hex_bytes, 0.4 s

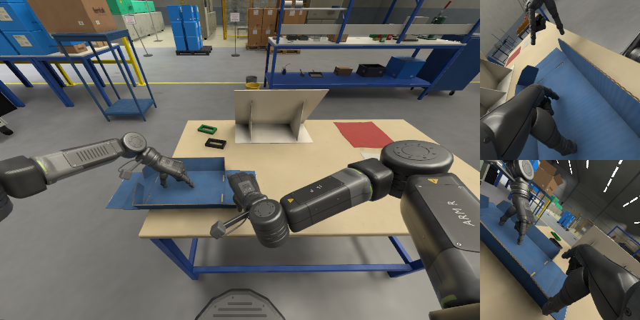R -19 443 307, -16 90 41, -32 -44 84, 71, tips 15 -12 123, 15 104 124, 6 44 74, -10 40 66, -21 39 59. L -243 519 389, 1 100 0, -100 1 -1, 67, tips 15 10 122, 15 -100 125, 6 -44 74, -10 -40 67, -21 -39 60. Base. Head 0 39. Camera 533, 0 70 72, 100 0 0

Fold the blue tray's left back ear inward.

7E67AF912800800800422800800800800800800800800800800800800800800800800800800800800800770800800800800800800800800800800800800800800800800800800800800
